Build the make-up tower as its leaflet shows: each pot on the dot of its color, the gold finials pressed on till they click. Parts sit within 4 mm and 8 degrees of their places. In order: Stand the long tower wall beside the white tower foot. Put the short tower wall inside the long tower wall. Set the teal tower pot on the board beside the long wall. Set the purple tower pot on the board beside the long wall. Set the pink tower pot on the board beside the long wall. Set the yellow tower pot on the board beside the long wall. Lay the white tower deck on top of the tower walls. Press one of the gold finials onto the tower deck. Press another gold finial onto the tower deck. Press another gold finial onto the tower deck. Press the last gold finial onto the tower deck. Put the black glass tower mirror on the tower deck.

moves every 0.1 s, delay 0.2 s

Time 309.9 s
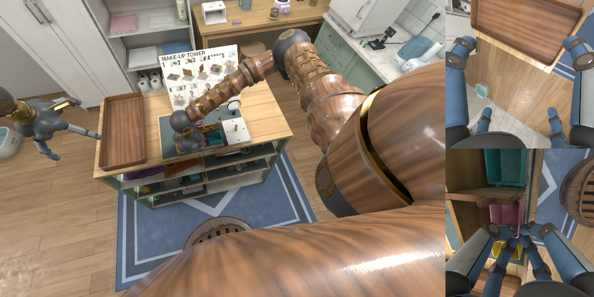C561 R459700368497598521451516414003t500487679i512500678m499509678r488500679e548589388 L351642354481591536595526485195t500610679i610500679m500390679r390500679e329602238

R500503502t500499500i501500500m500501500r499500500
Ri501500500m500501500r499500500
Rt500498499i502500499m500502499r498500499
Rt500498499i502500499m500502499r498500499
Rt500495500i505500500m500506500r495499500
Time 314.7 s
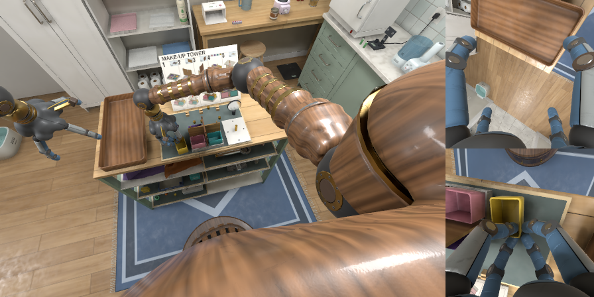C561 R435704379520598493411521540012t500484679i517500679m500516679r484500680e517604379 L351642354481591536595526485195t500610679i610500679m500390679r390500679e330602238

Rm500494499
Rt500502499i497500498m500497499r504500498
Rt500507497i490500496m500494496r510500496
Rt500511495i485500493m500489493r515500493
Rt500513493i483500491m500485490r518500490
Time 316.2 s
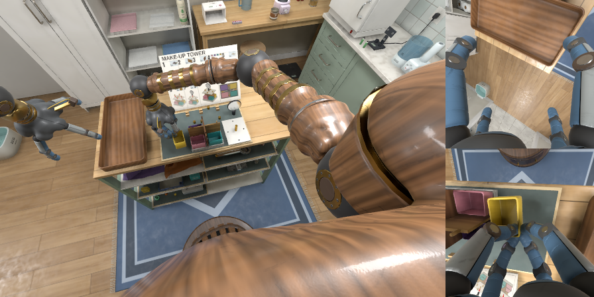C561 R435687384516598490418519555003t500487679i513500679m500510679r488501680e523595384 L351642354481591536595526485195t500610679i610500679m500390679r390500679e330602238

R516466534498522501500
R522471534497523502500e540484509
R528476534498524501500e544484508
R535482532497524500500m499486491r516497490e549490505
R539487529496525500500e553495502
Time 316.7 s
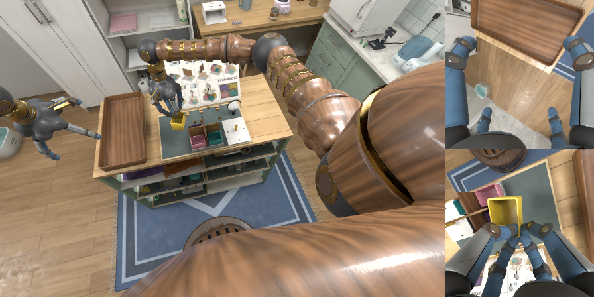C561 R443667400507598482447518583003t500487679i513500679m500510679r488501680e538588387 L351642354481591536595526485195t500610679i610500679m500390679r390500679e330602238

R542493527496525500500e556497499
R544498524496525500500e557500496
R546503519495524499500e557503493
R547509516494523499500e557505490
R545516511494522499500
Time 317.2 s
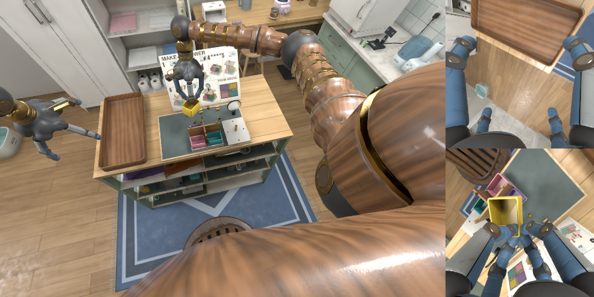C561 R466662413496597475491524597003t500487679i513500679m500510678r488500679e561590386 L351642354481591536595526485195t500610679i610500679m500390679r390500679e329602237

R542521507494521498500
R534526502495519498500
R526530499495516498500
R518536494495515498500e532516483
R512540491495515498500
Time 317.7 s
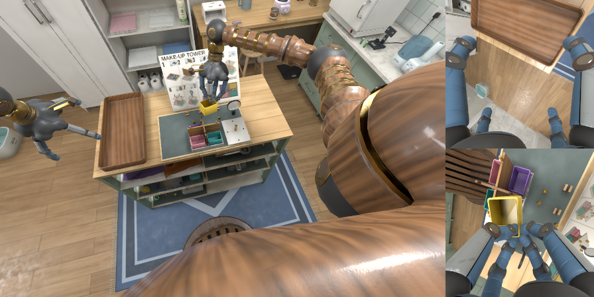C561 R488671415487594469530534589003t500487679i513500679m500510678r488500679e578599379 L351642354481591536595526485195t500610679i610500679m500390679r390500679e329602238

R504542489496514498500t500512493i485498491m499487492r516497491
R498542488496512498500
R496534490497507499500e514516487
R496525494499503499500e514508491
R497514497e515503493
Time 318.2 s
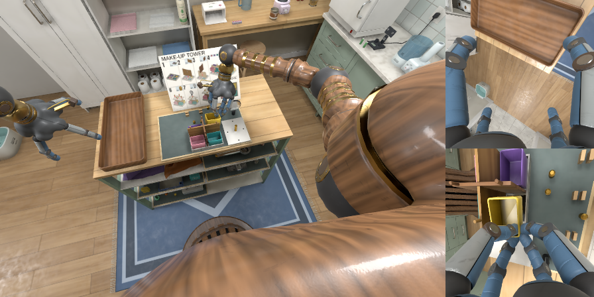C561 R491693408482592464552540575003t500487679i513500679m500510678r488500679e581611373 L351642354481591536595526485195t500610679i610500679m500390679r390500679e329602238

R498505500e516499494
hold
hold
hold
hold
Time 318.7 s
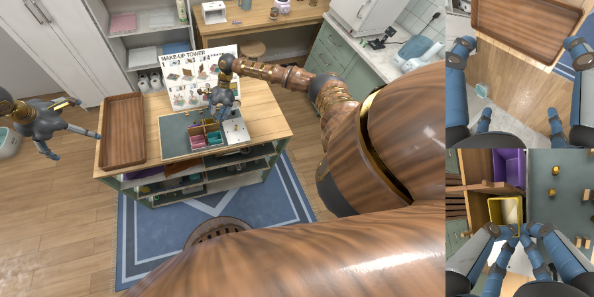C561 R491697407482592465554539575003t500487679i513500679m500510678r488500679e581612373 L351642354481591536595526485195t500610679i610500679m500390679r390500679e329602238

R499502503
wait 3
R499504502501500500500m498488493r516496491
R499506502502500499500
R499507502
R500508503500500499500
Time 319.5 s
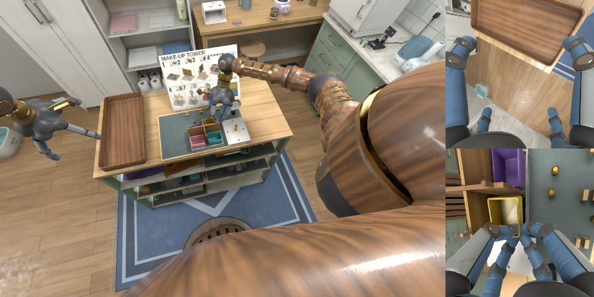C561 R490697407482592466554538575003t500487679i513500679m500510678r488500680e581613373 L351642354481591536595526485195t500610679i610500679m500390679r390500679e329602238

R501507504
R501504505
R502502505
R502501505501500500500
R500501503503500499500
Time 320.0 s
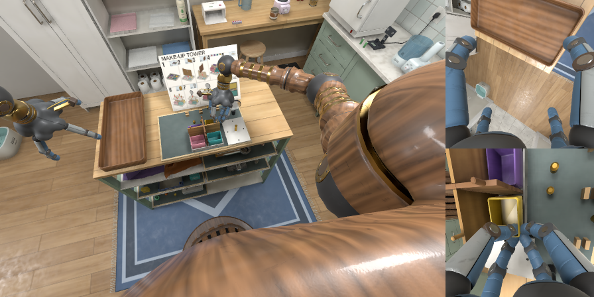C561 R491699408483593466554537575003t500487679i513500679m500510678r487500680e580613373 L351642354481591536595526485195t500610679i610500679m500390679r390500679e329602238

R499502501505500498500t500510494i490498495m499493496r512497493
R498503499507500497500
R497503498507500497500
R497504497507500497500r513497493
R497504497506500498500e519492496
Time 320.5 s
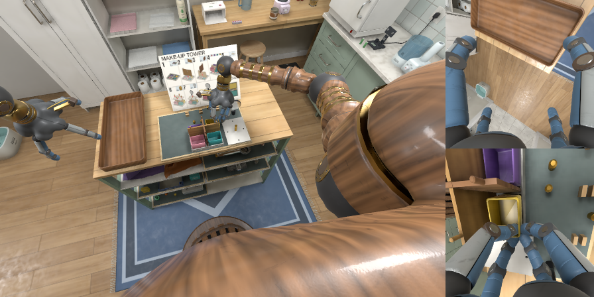C561 R491699407487596474555529578003t500487679i513500679m500510679r487500680e582612372 L351642354481591536595526485195t500610679i610500679m500390679r390500679e329602238

hold
R499502501
hold
hold
R500504501502500500500
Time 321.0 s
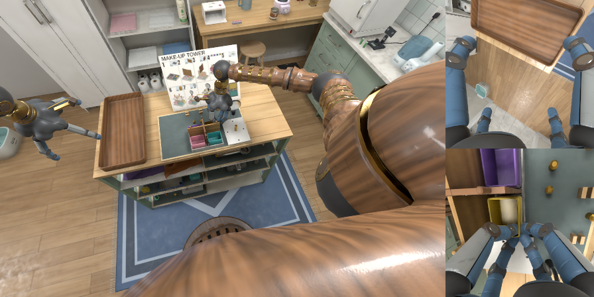C561 R490700406489598481556522580004t500487679i513500680m500511679r487500680e583611373 L351642354481591536595526485195t500610679i610500679m500390679r390500679e329602238

R500506501504500501500t500508496i492498496m499495498r510497495
Rt500503498i497499498m500498499r503499498
Rt500499500i501500500m500501500r499500500
Rt500499500i501500500m500501500r499500500
Rt500498500i502500500m500502500r498500500
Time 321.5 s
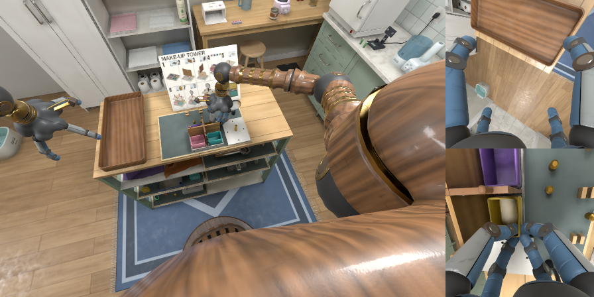C561 R490701406488598485556519581005t500486679i514500680m500511679r486500680e585611372 L351642354481591536595526485195t500610679i610500679m500390679r390500679e329602238

Rt500498500i503500500m500503500r498500500
Rt500495499i506500499m500506499r494500499
Rt500495499i504500500m500506500
Rt500497499r497500499
Rt500499500r499500500
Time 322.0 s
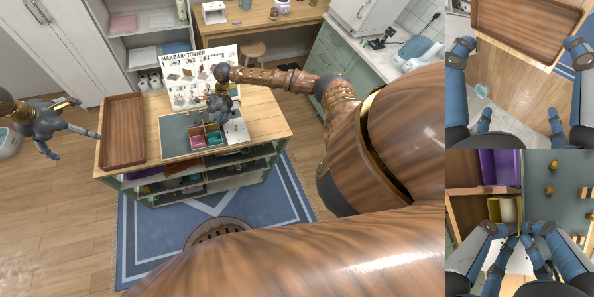C561 R490701406488598485556519581015t500481679i519500679m500516678r482500679e585611372 L351642354481591536595526485195t500610679i610500679m500390679r390500679e329602238

Rt500501500
Ri499500499
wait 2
R500492502
R500482502t500497500i504500500m500504500r497500500
R500482503t500493500i507500500m500507500r493500500
R502487503500499500500m500507500
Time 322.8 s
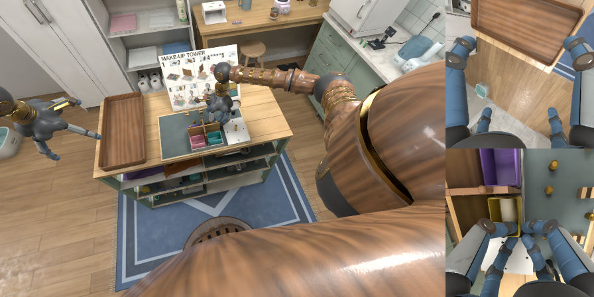C561 R490698406488598485556519581018t500481679i519500679m500519679r481500679e586610372 L351642354481591536595526485195t500610679i610500679m500390679r390500679e329602238

R509488506502496499500
R517487510505492497500r498500500e523479499
R523488509507487495500e526473499
R525489504509483494500e528473497
R525493497509482493500e528475495
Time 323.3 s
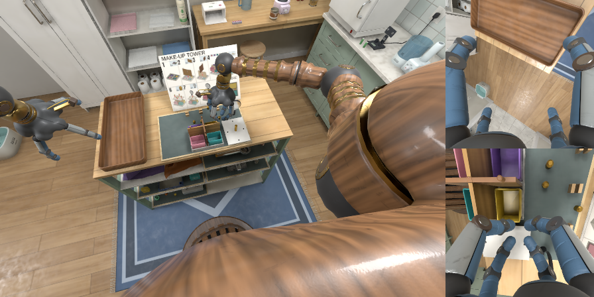C561 R496689409492599490549513586032t500474679i525500679m500526679r474500679e591602373 L351642354481591536595526485195t500610679i610500679m500390679r390500679e329602238

R524498491508481492500e527477494
R522502484508481491500e523478495
R521505480508482490500
R517506482506486492500
R512507486503490494500
